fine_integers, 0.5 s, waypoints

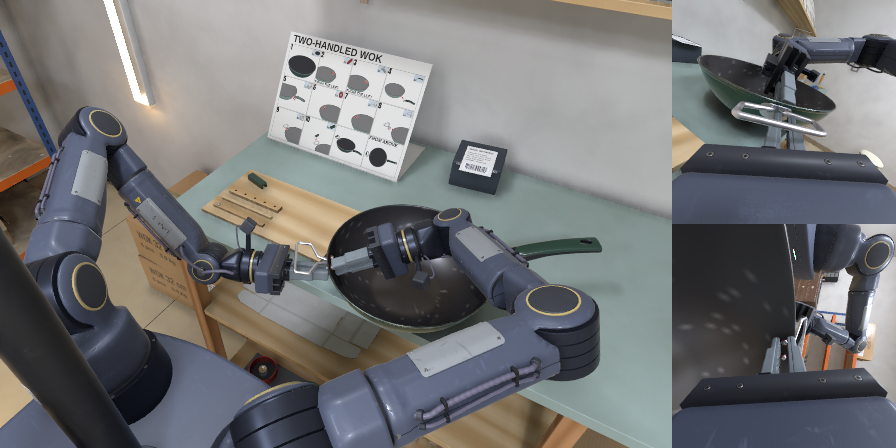R 435 -46 84, -52 78 -35, -30 22 93, 10. L 417 -19 68, 43 -90 -1, -87 -42 26, 7. Base. Camera -97 -351 746, 64 38 -67, 51 -86 0
43462,-4588,8382,8361,-22372,-16089,1005,41650,-1850,6762,15947,-7400,13345,713,0,0,0

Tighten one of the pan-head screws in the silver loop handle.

43200,-4205,8208,8300,-22356,-16085,1005,41724,-2059,6891,15941,-7403,13351,489,2,12,1
